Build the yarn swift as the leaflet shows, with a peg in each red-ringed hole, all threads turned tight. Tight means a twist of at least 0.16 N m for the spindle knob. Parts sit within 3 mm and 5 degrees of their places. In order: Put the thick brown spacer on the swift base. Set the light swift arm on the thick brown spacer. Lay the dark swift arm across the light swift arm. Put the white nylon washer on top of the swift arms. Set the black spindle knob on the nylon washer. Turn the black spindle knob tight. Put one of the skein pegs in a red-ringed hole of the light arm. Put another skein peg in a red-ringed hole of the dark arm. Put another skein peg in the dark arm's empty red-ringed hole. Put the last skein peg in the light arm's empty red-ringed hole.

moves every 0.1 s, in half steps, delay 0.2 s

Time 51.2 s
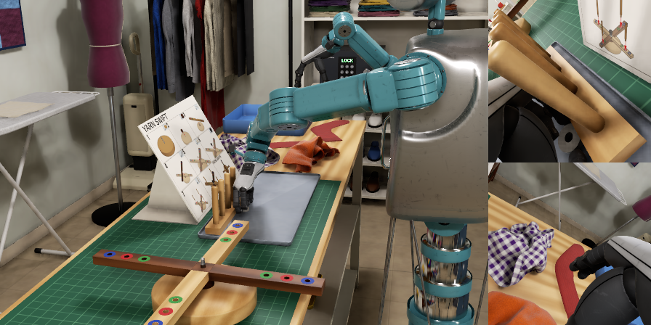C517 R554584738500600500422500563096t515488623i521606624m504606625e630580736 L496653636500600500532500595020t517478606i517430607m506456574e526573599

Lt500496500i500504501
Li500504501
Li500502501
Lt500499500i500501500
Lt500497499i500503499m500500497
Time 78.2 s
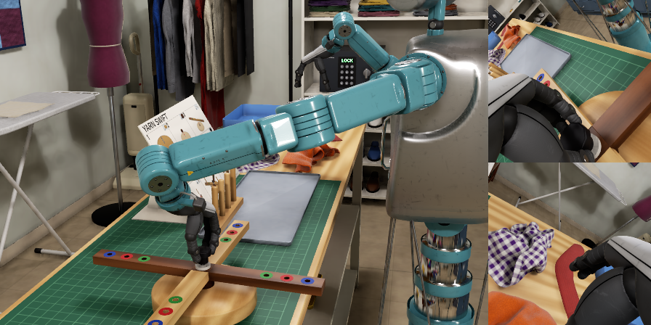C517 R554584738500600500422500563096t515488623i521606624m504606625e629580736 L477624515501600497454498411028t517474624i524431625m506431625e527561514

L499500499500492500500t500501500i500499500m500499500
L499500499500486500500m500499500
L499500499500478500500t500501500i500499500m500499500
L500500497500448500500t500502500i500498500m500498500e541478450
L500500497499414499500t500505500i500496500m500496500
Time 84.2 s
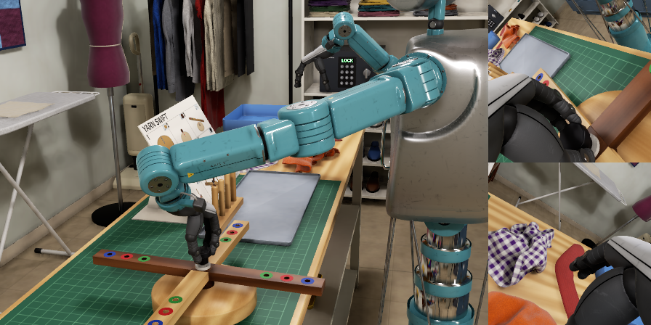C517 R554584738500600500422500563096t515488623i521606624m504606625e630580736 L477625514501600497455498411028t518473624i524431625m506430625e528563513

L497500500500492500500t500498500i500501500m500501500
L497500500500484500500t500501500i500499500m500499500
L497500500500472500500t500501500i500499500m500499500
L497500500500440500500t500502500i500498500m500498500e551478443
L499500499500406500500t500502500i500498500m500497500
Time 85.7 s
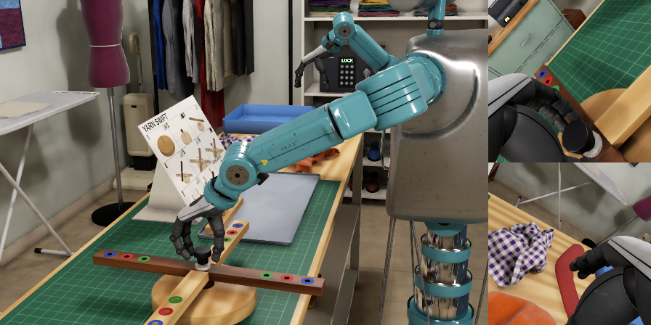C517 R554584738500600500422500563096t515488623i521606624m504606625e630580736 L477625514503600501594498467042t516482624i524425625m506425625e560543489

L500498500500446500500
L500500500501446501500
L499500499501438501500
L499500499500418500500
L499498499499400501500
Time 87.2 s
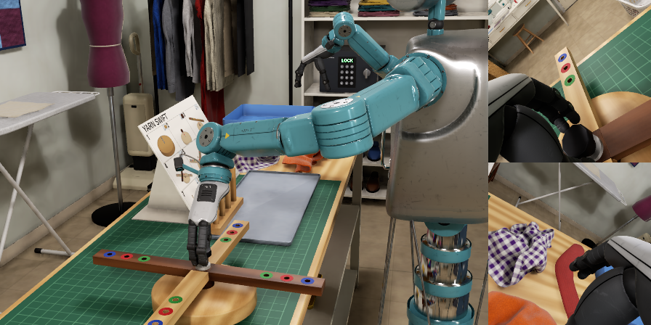C517 R554584738500600500422500563096t515488623i521606624m504606625e630580736 L478625514498600503514498599042t516482624i524425625m506425625e542560499

L500500497500548500500t500498500i499501500m501500500
L500502497500584500500t501492499i499503499m500502499
L499500496500600500500t501484496i499505498m499505498
L500500497500604500500t501477494i499509498m499509497
L499500496500606500500e558446475
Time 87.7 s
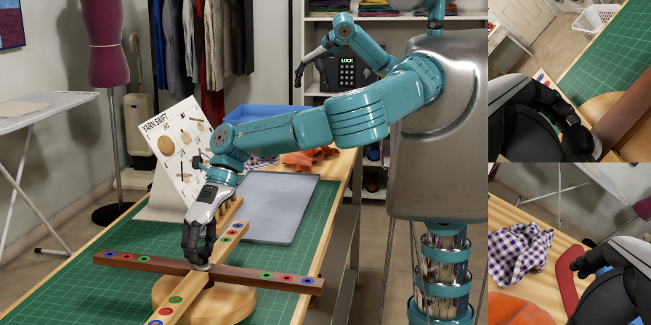C517 R554584738500600500422500563096t515488623i521606624m504606625e630580736 L477625514500600503561498579032t517477624i523431625m507430624e550551493

L499500496500602500500t500478494i499510498m500507498
L498498494501586501500
L499500496501570501500i499511497
L499500496500560500500m500508498
L499500496500556500500
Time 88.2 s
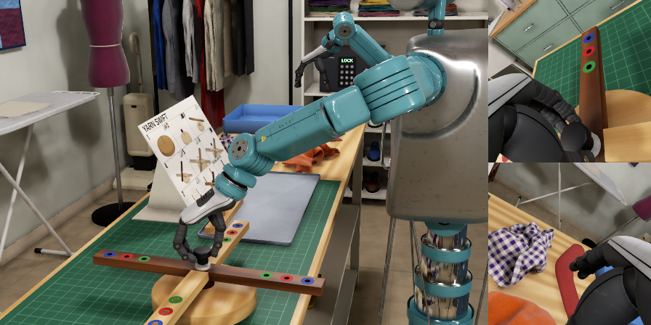C517 R554584738500600500422500563096t515488623i521606624m504606625e630580736 L478625514503600503600497509028t517475624i524431625m506432624e559541490

L498500494500554500500
L496498496500552503500
L497498497500550503500
L497500497500552500500
L497500497500564500500
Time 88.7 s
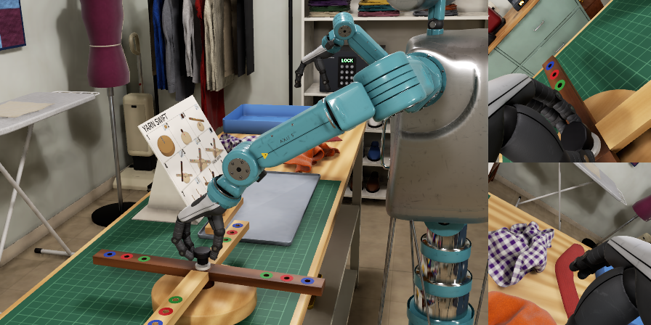C517 R554584738500600500422500563096t515488623i521606624m504606625e630580736 L477625514503600501594497466028t518474624i524431625m507432624e559541490

L497500497500574500500
L499500499501584501500
L499500499501594501500
L497500500500602500500
L500500500500604500500
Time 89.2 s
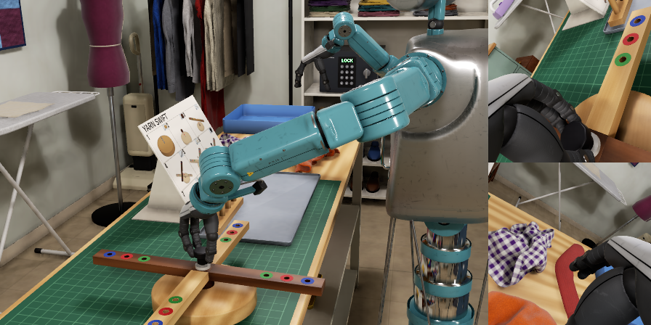C517 R554584738500600500422500563096t515488623i521606624m504606625e630580736 L477625514503600499547498412028t517474624i524430625m507431624e550553493

L500500500500606500500e409542575
L500500500500606500500t499481495i498512497
L501498501499582499500
L503498500499540499500
L501498499499512499500
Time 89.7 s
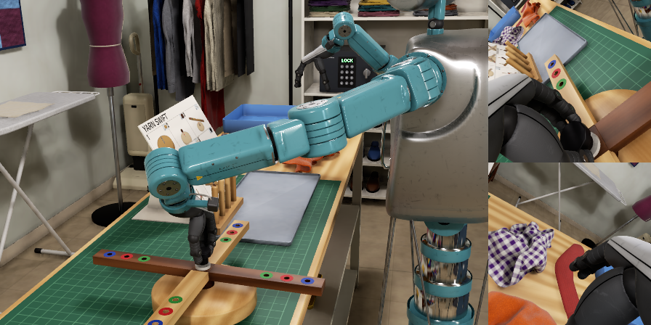C517 R554584738500600500422500563096t515488623i521606624m504606625e630580736 L477625515501600497461498408028t516474624i524430625m506431625e529563512

hold
hold
hold
L501498499500496500500t501490498i499506499m500505499
L500500500500492500500t500501500i500501500m500501500
L500500500500484500500i500499500m500499500
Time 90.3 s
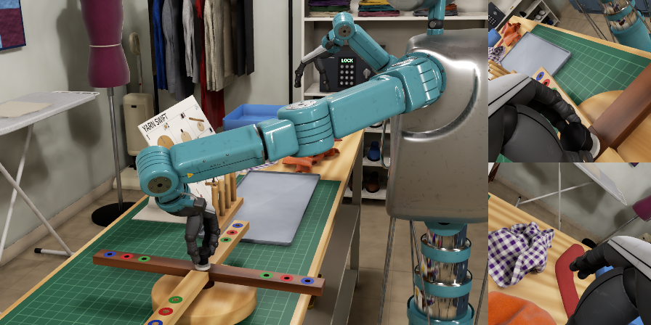C517 R554584738500600500422500563096t515488623i521606624m504606625e630580736 L477625515501600497456498410028t516474624i523430625m506431625e528563513

L499500499500472500500t500501500i500498500m500498500
L500500497501440501500t500501500i500498500m500498500
L499500499501406501500t501502500i500497500m500498500
L500498497500388500500t500506500i500495500m500497500
L500498497501386501500i500495500m500497500
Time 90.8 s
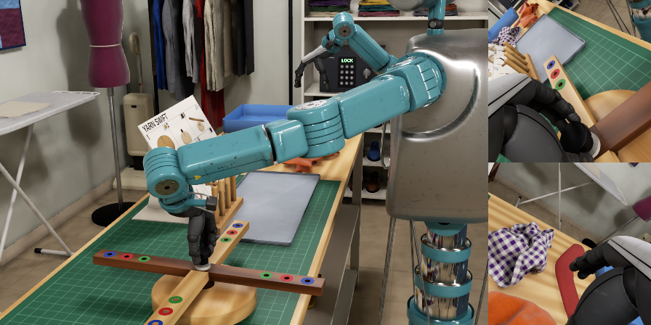C517 R554584738500600500422500563096t515488623i521606624m504606625e630580736 L477625514502600497489497401034t515476624i524427625m506428625e539560501

L501500499501390501500i500498500e582450448
L501500499501396501500i500501500
L500498500501412501500
L501498501501432501500
L501500501501446501500
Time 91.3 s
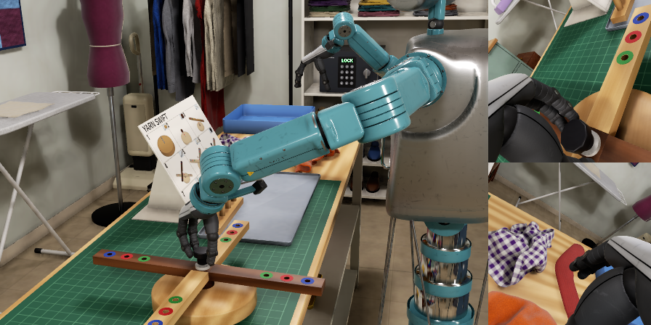C517 R554584738500600500422500563096t515488623i521606624m504606625e630580736 L477625514504600499571497429043t515482624i524423625m506425625e556549491

L500500500503450500500
L500500500503448500500
L501500501500448500500e494470508
L501500501500450500500
L500500500500450500500
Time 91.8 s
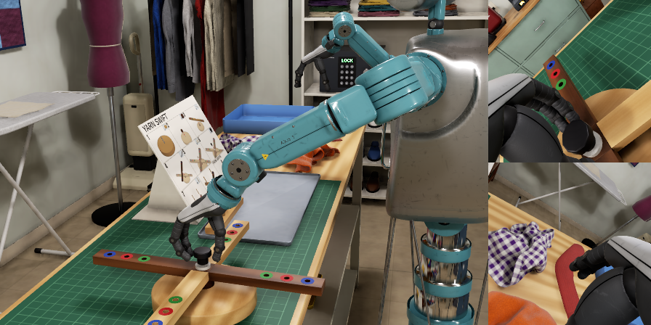C517 R554584738500600500422500563096t515488623i521606624m504606625e630580736 L477625514503600502597497475042t515482624i524424625m506425625e560541490

L499498499501448501500
L499500499500432500500
L500500500500408500500
L500498500499392501500
L500500500499386501500
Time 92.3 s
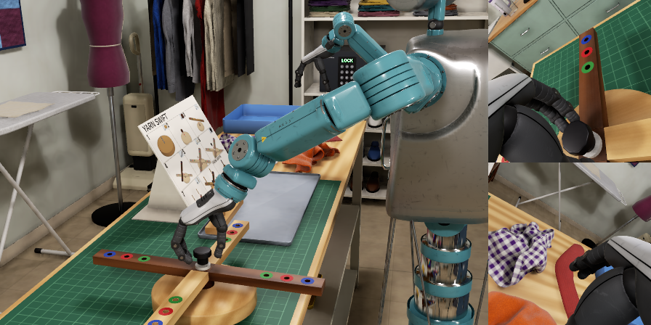C517 R554584738500600500422500563096t515488623i521606624m504606625e630580736 L478625514502600503594497533042t515482624i524424625m506425625e557543491

L500500500500384500500
L501502501500384500500
L504502502499412499500
L503502503499458499500
hold
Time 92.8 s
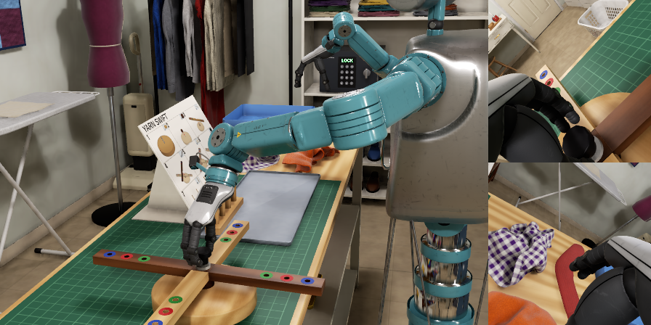C517 R554584738500600500422500563096t515488623i521606624m504606625e630580736 L477625514497600503522498597043t515482624i524424625m506425625e543560498

hold
Lt500499500
L500502500501504499500t500494500i500506500m500506500
L501500499501514499500t500489500i500511500m500511500
L500500497500548500500t500495500i500502500m500502500
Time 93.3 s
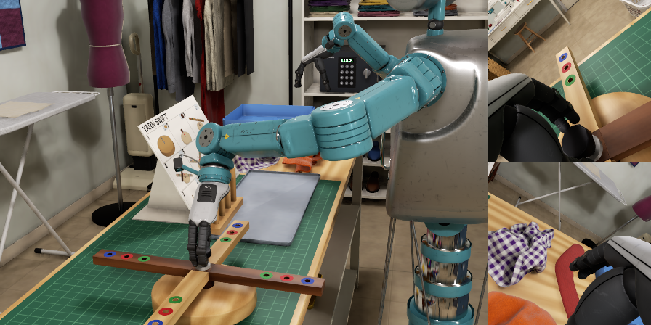C517 R554584738500600500422500563096t515488623i521606624m504606625e630580736 L478625514498600502512498599043t515482624i524424625m506425625e542561499

L500500497499582501500t501488497i499502499m500502498
L500500497500600500500t501480494i499505498m500504497
L500500494500604500500t501478494i499507498m499507497
L499500493500606500500t500477494i499510498m499509498
L498500494500604500500t500478494e543452486
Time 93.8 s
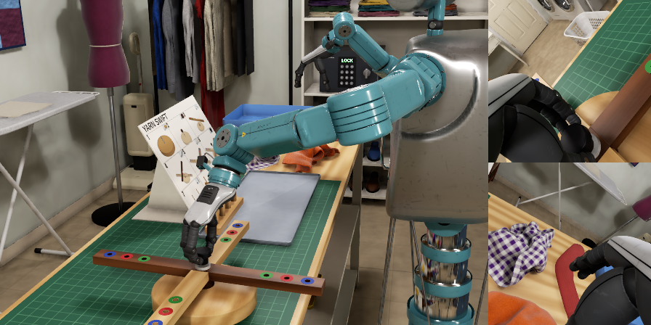C517 R554584738500600500422500563096t515488623i521606624m504606625e630580736 L478625515500600504567497575029t517475624i523431625m506431624e552548492

L498500494500586500500m500508498
L499500496500568500500
L499500496500560500500
L499500496500558500500
L499500496500552503500
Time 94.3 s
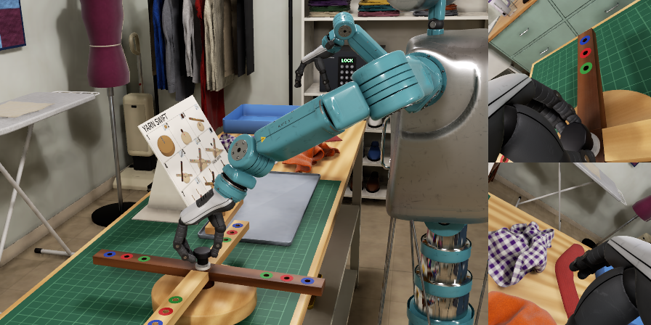C517 R554584738500600500422500563096t515488623i521606624m504606625e630580736 L478625515503600503600497506028t518475624i524431625m506432624e559539491

L498500494500546503500
L498500494500544500500
L499500496500546500500t498479494i499511497
L499500496500558500500
L497500497500570500500
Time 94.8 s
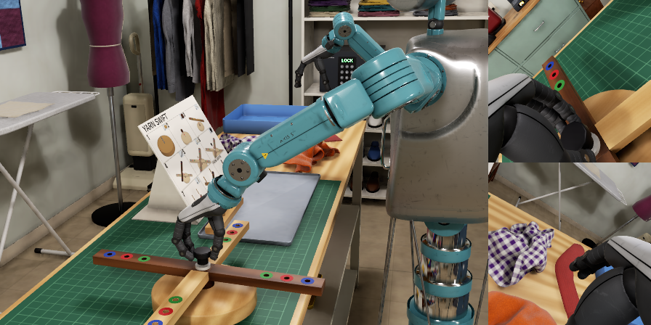C517 R554584738500600500422500563096t515488623i521606624m504606625e630580736 L477625514504600501593497462028t518474624i524431625m506432624e558542490

L496500498501578501500
L497500500501590501500
L497500500501600501500t497480494m500509497
L497500500500606500500
L497500500499606501500
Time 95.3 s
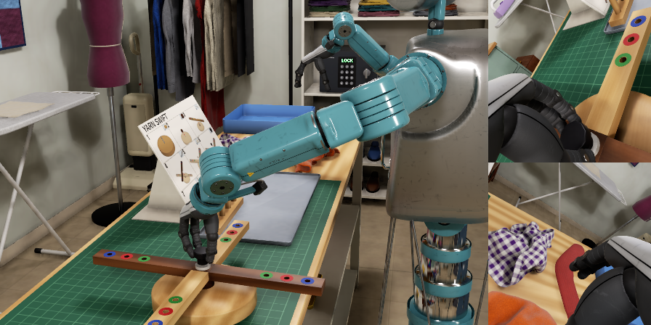C517 R554584738500600500422500563096t515488623i521606624m504606625e630580736 L477625514503600499547498412028t518474624i524430625m506431625e548554494

L500500500500604500500
L500500500500594500500e414526587
L500498500500560500500
hold
hold
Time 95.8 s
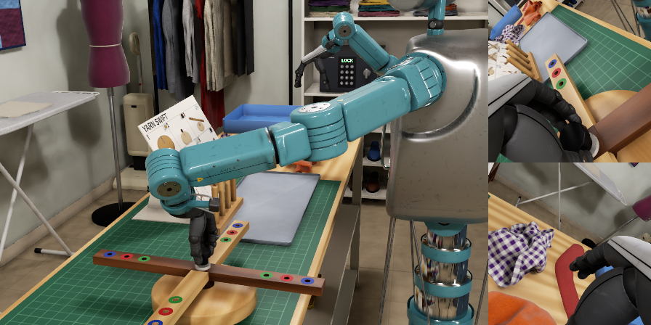C517 R554584738500600500422500563096t515488623i521606624m504606625e630580736 L477625514501600498467498406028t515474624i524431625m506431625e531563510

hold
L500498500500496500500t501486496i499508498m500508497
L501500499500492500500t500496499i500502499m500502499
L501500499500486500500t500501500i500499500m500499500
L501500499500474500500t500501500i500499500m500499500
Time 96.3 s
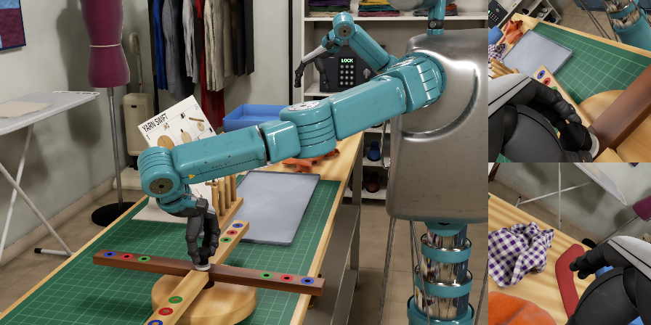C517 R554584738500600500422500563096t515488623i521606624m504606625e630580736 L477625514501600497459498409028t515474624i524430625m506430625e529563512

L499500499500440500500t501502500i500498500m500499500
L499500499500406500500t501502500i500498500m500498500
L500498497500388500500t501506500i499495500m500495500
L501498499501386501500i499495500
L501498499501392501500m500498500
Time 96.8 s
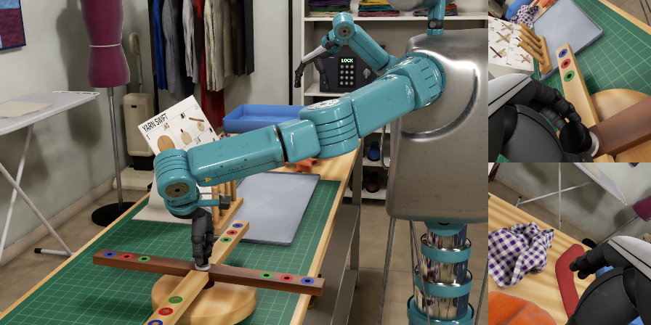C517 R554584738500600500422500563096t515488623i521606624m504606625e630580736 L477625514503600497510496401035t515477624i525427625m506427625e544557497

L501500499501398501500i500500501
L501500499501414501500i500501500e545464481
L500498500503436503500
L500498500501448501500
L500500500501452499500e500462506
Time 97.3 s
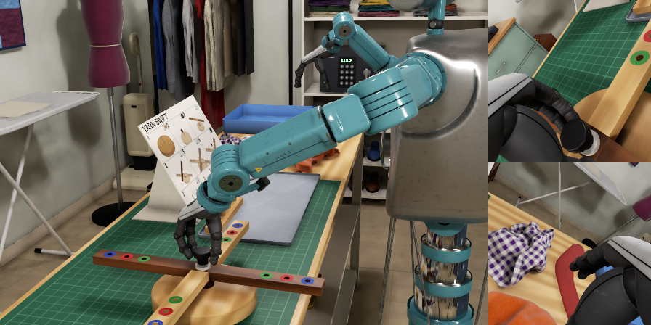C517 R554584738500600500422500563096t515488623i521606624m504606625e630580736 L478625514503600500584497445043t515482624i524424625m506424625e559545490

L500500500501454499500
L501502501500454500500
L501500501501454501500e501490501
L500500500501452501500
L499498499501452501500
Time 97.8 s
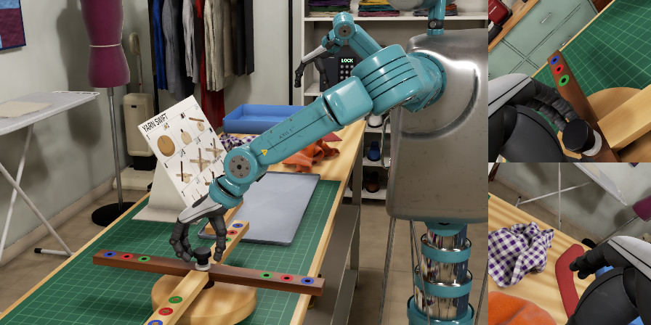C517 R554584738500600500422500563096t515488623i521606624m504606625e630580736 L478625514503600501598497481043t515482624i524424625m506424625e558538491

L499500499500450500500
L500500500500430500500
L500500500500404500500
L500498500499388501500
L500500500499384501500
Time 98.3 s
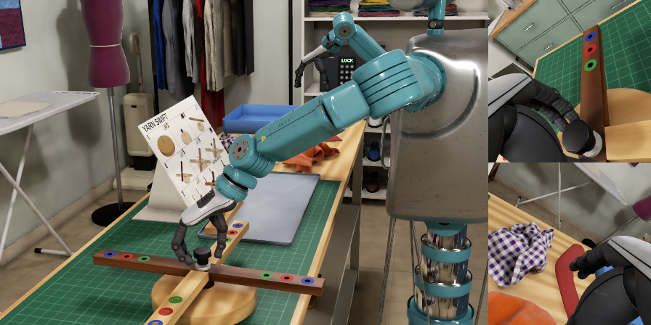C517 R554584738500600500422500563096t515488623i521606624m504606625e630580736 L478625514502600503596497529043t515482624i524424625m506424625e558541491

L501502501500384500500
L503502503501388499500
L503502503500422497500
L503500503
L503500500499494499500
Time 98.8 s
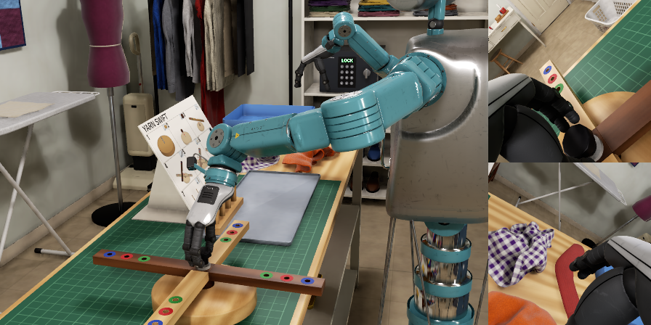C517 R554584738500600500422500563096t515488623i521606624m504606625e630580736 L478625514497600503518497598043t515482624i524424625m506424625e542560499

hold
L500502500t500499500i500501500m500501500
L499502501500502500500t500494500i500507500m500507500
L500500500500510500500t500489500i500511500m500511500
L499500499500540500500t500496500i500501500m500501500
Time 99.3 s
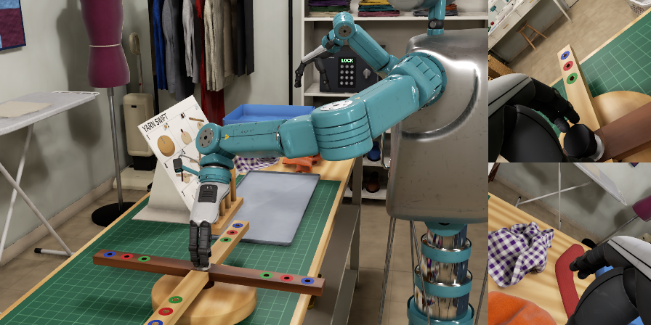C517 R554584738500600500422500563096t515488623i521606624m504606625e630580736 L478625514498600502511498599042t515482624i524424625m506424625e542561499

L499500496500576500500t501490498i499500499m500500499
L500502494500598500500t501482495i499504498m500502497
L502500496500604500500t501479494i499507498m500506497
L500500494500606500500t500477494i499510499m500509498e558436475
L498500494500604500500t500479494i499510498
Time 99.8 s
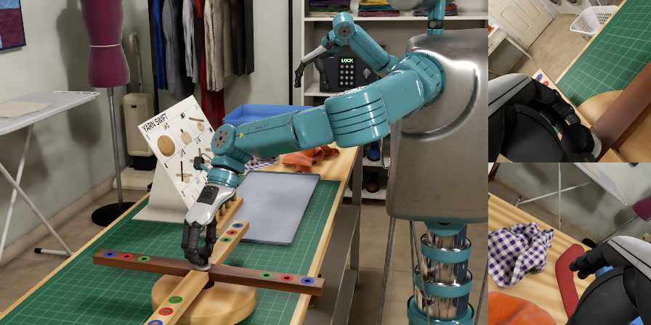C517 R554584738500600500422500563096t515488623i521606624m504606625e630580736 L478625515500600503562498578030t517476624i523430624m506431623e551548493

L498498494500590500500
L499500496500574500500
L500500497500564500500
L500500497500558500500
L499500496501552501500
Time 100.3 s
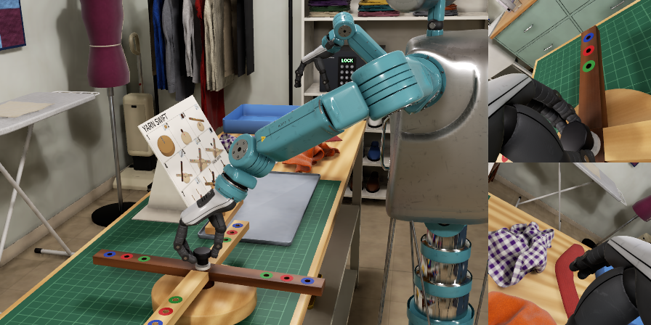C517 R554584738500600500422500563096t515488623i521606624m504606625e629580736 L478625514503600502600497509028t518474624i524430625m507432624e559539491

L499498496501546501500
L499498496500544500500
L500500497500546500500
L500500497500554500500
L499500499500564500500
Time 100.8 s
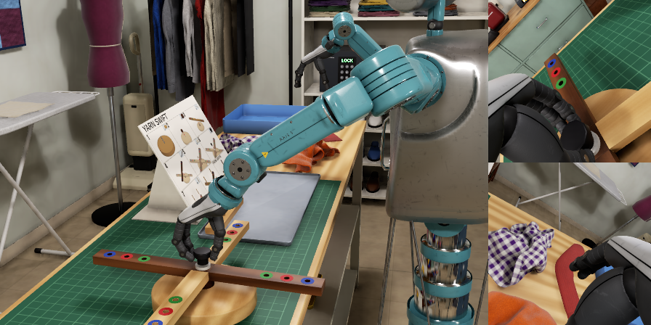C517 R554584738500600500422500563096t515488623i521606624m504606625e629580736 L477625514503600501594497465028t518474624i524430625m507432624e558541490

L500500500500574500500t499482495i499512497m499509497
L500498500501586501500
L500498500501596501500
L500500500500602500500
L501500501500604500500
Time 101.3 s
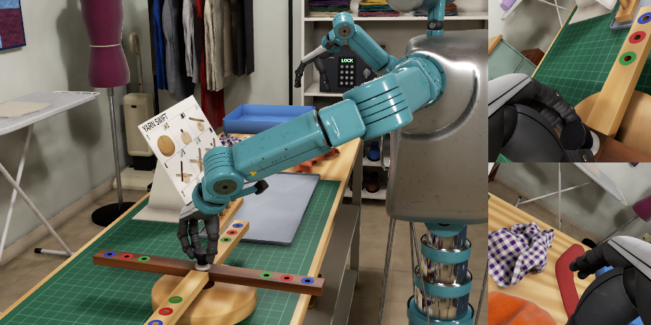C517 R554584738500600500422500563096t515488623i521606624m504606625e629580736 L477625514503600499560497420028t517473624i524430625m506431624e553550492

L503500500500606500500
L503500500499602499500e410532588
L503498500499570499500
L503496500499530499500
L504498499
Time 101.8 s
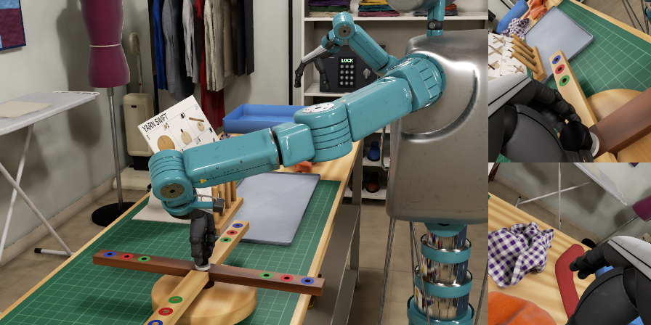C517 R554584738500600500422500563096t515488623i521606624m504606625e629580736 L477625515501600497465498406028t516474624i524430625m506431624e529563511

hold
Lt502484495i498509498m501508497
L501498499500496500500t501493498i499504499m500503499
L500498500500492500500t500501500i500499500m500499500
L500498500500486500500
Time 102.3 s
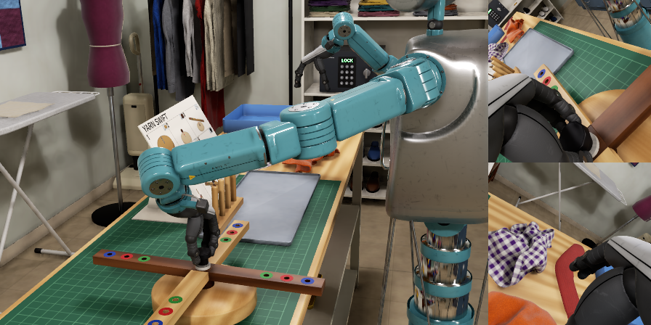C517 R554584738500600500422500563096t515488623i521606624m504606625e630580736 L477625515501600497459498409028t515474624i524431625m506431624e529564512

L499498499500478500500t500501500i500498500m500498500
L500500497500450500500t500502500i500498500m500498500
L499500499500418500500t501505500i500496500m500496500
L500498497501398501500t501506500i500496500
L500498497501394501500t500504500
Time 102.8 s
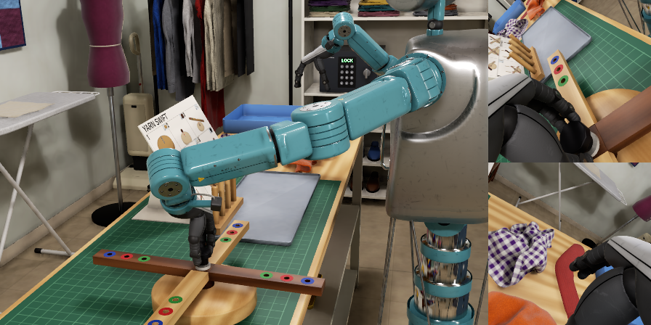C517 R554584738500600500422500563096t515488623i521606624m504606625e630580736 L477626514502600497495497400036t515478624i524427625m506428625e538561502

L501500499503394500500i500499500m501498500
L500500500503396500500
L501500499501408501500
L501498499501424501500e536464487
L501498499501434501500
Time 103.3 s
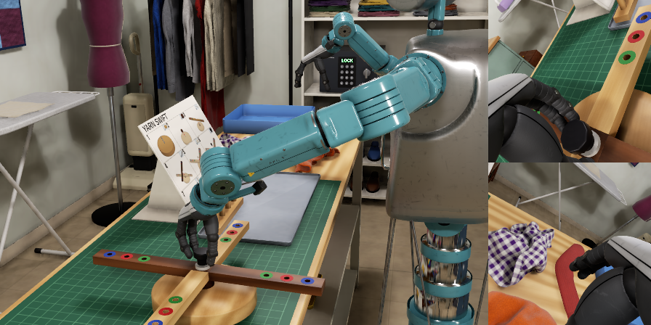C517 R554584738500600500422500563096t515488623i521606624m504606625e630580736 L477626514504600500577497436043t515482624i524424625m507424625e556547491

L500500500500440500500
L501500501500448500500
L500500503501452501500
L501500501501454501500
L500500500501452499500e506512495
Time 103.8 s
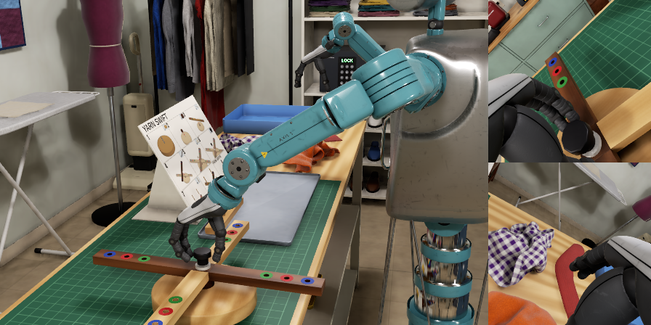C517 R554584738500600500422500563096t515488623i521606624m504606625e630580736 L477625514503600501598498482043t515482624i524424625m507424625e558538491

L500500497500434500500
L500500500500416500500
L499498499499404501500
L499498501499398501500
L500500500499394501500
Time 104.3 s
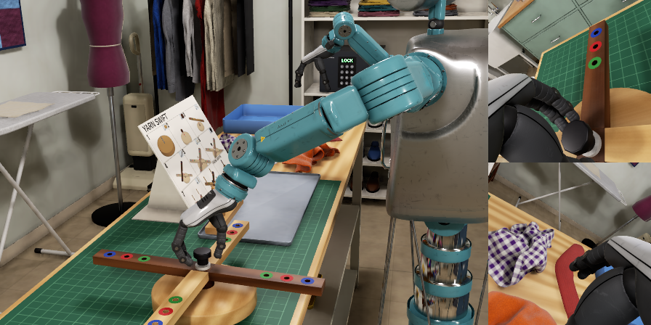C517 R554584738500600500422500563096t515488623i521606624m504606625e630580736 L478625514502600503593497536043t515482624i524424625m507424625e558542490

L503500500500394500500
L501502501500394500500
L501502501500396500500
L503502503500426497500
L503502503500466497500
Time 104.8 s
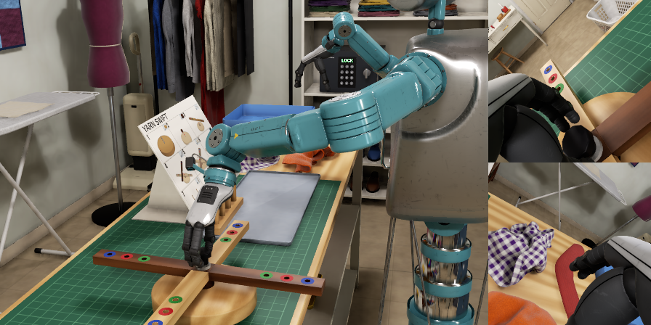C517 R554584738500600500422500563096t515488623i521606624m504606625e630580736 L477625514497600503515498599043t515482624i524424625m507424625e542559499

hold
L500500500
hold
L500500500500504500500t500494500i500506500m500506500
L500498500500508500500t500489500i500511500m500511500
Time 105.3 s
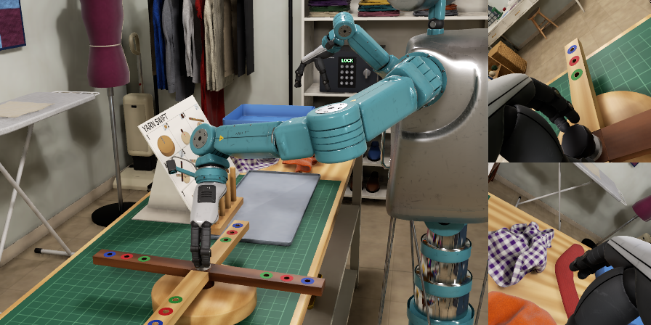C517 R554584738500600500422500563096t515488623i521606624m504606625e630580736 L478625514498600502500498600043t515482624i524424625m507424625e540562501

L499498499500536500500t500499500i500502500m500502500
L499500496500576500500t501495499i499499500m500499500
L500500494500600500500t501487497i499501499m500501498
L502500496500608500500t501477494i499507498m499507497e565436458
L502500496500608500500
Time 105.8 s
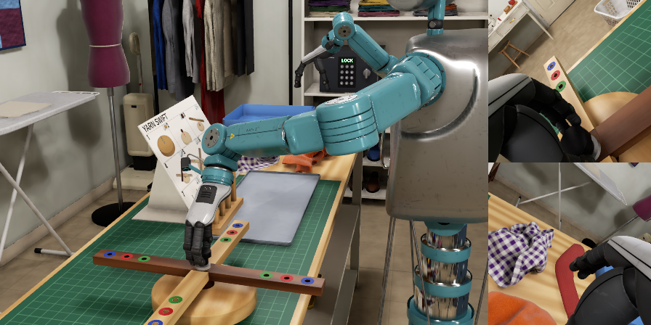C517 R554584738500600500422500563096t515488623i521606624m504606625e630580736 L477625514499600503545498589034t517478624i523429625m507429625e547554495

L499500493500608500500t500478494i499509498m500508498
L499498493500598500500
L499500493500584500500
L499500496500576500500t499479494
L499500496500566500500i499510498
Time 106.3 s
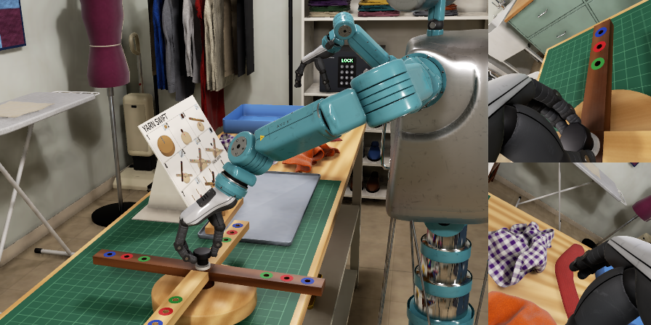C517 R554584738500600500422500563096t515488623i521606624m504606625e629580736 L478625515502600503598497520029t518475624i524431625m507432624e559542490

L498500494501556501500
L498500494501550501500
L498500494499548501500
L498500494499552501500
L498500494500560500500
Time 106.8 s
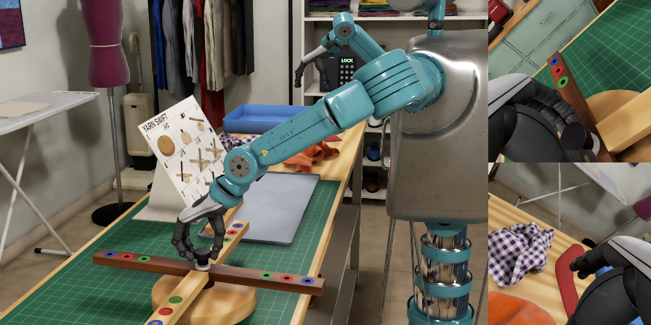C517 R554584738500600500422500563096t515488623i521606624m504606625e629580736 L477625514503600501595497469028t518474624i524431625m507431624e559541490

L497500497500566500500
L497500497500572500500
L497500497501586501500
L497500500501600501500
L497500500500606500500t497480494
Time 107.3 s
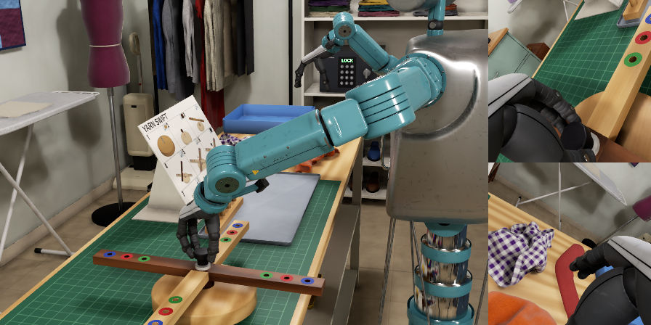C517 R554584738500600500422500563096t515488623i521606624m504606625e629580736 L477625514504600499559498419028t519474624i524430625m507431624e553551492

L497500500500608500500
L500500500500608500500
L500500500500598500500
L500500500499562499500
hold
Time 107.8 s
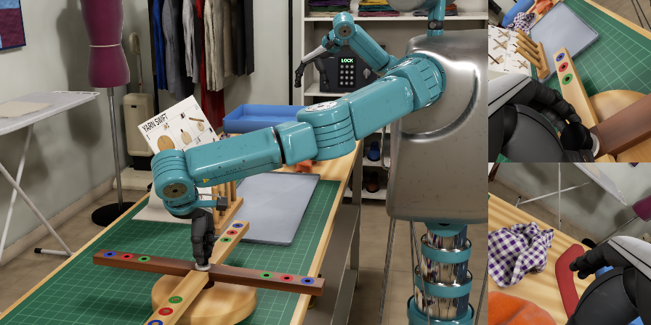C517 R554584738500600500422500563096t515488623i521606624m504606625e629580736 L477625514501600498469498405028t516474624i524430625m507430624e531564509

hold
Lt500488497i499507498m500507498
Lt500492498i499505499m500505499
L500500500500496500500t500497500i500502500m500502500
L499500499500490500500t500500499i500499500m500499500e509490492
L499500499500484500500t500501500i500499500m500499500
